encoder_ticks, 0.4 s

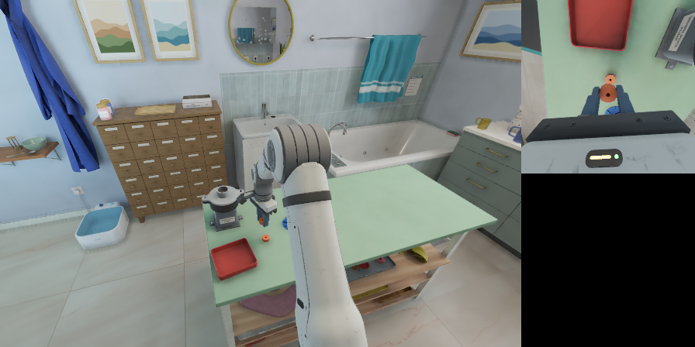R joints 1 38 97 0 46 -114, 626 -10 955, 0 0 -100, 92 38 0, 29. Torso joints 547. Camera 10 132 1598, 81 -18 -55, -21 -98 0
2059,2479,3146,2049,2569,756,29,547

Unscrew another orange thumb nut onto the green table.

2084,2478,3263,2047,2456,927,0,547
